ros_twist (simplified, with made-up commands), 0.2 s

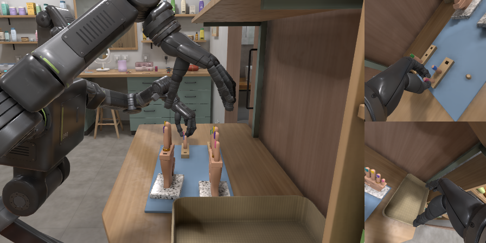R 521 -297 344, 1 -1 -100, 100 -1 1, 96, tips 15 -12 123, 21 106 124, 4 106 125, -13 107 122, -28 104 102. L 476 264 75, 1 0 -100, -93 38 -1, 7, tips 15 -34 125, 24 -55 126, 6 -57 126, -10 -40 65, -21 -39 59. Camera 513 -839 475, -4 95 -30, 100 4 -1

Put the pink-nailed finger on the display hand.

right_twist: {linear: {x: 0.000, y: 0.000, z: 0.000}, angular: {x: 0.00, y: 0.00, z: 0.00}}
right_gripper: {position: 0.096}
right_thumb: {thumb_x: 0.000, thumb_y: 0.000, thumb_z: 0.000}
right_index: {index_x: 0.000, index_y: 0.000, index_z: 0.000}
right_middle: {middle_x: 0.000, middle_y: 0.000, middle_z: 0.000}
right_ring: {ring_x: 0.000, ring_y: 0.000, ring_z: 0.000}
right_little: {little_x: 0.000, little_y: 0.000, little_z: 0.000}
left_twist: {linear: {x: 0.003, y: 0.002, z: 0.020}, angular: {x: 0.00, y: 0.00, z: 0.00}}
left_gripper: {position: 0.000}
left_thumb: {thumb_x: 0.000, thumb_y: -0.005, thumb_z: -0.003}
left_index: {index_x: 0.000, index_y: 0.006, index_z: 0.000}
left_middle: {middle_x: -0.002, middle_y: 0.012, middle_z: -0.004}
left_ring: {ring_x: 0.000, ring_y: 0.000, ring_z: -0.006}
left_little: {little_x: 0.002, little_y: 0.000, little_z: -0.009}
